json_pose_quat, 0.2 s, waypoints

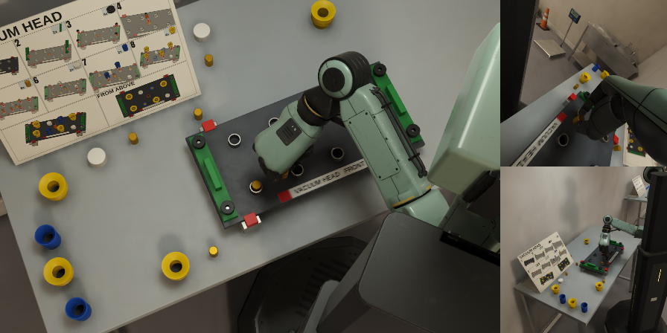R 130 278 971, -1 1 -100, -87 50 1, 5, tips 19 37 149, 22 69 151, 8 54 76, -14 52 67. Base. Camera -296 164 2245, 30 13 -94, 41 -91 1
{"arm": {"position": [0.130, 0.278, 0.971], "rotation": [0.000, 0.499, -0.866, -0.007], "gripper": 0.005, "thumb": [0.019, 0.037, 0.149], "index": [0.022, 0.069, 0.151], "middle": [0.008, 0.054, 0.076], "ring": [-0.014, 0.052, 0.067]}, "base": [0.000, 0.000, 0.000]}

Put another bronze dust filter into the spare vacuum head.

{"arm": {"position": [0.157, 0.263, 0.958], "rotation": [-0.001, 0.474, -0.880, 0.000], "gripper": 0.000, "thumb": [0.022, 0.050, 0.145], "index": [0.024, 0.057, 0.146], "middle": [0.008, 0.053, 0.076]}}
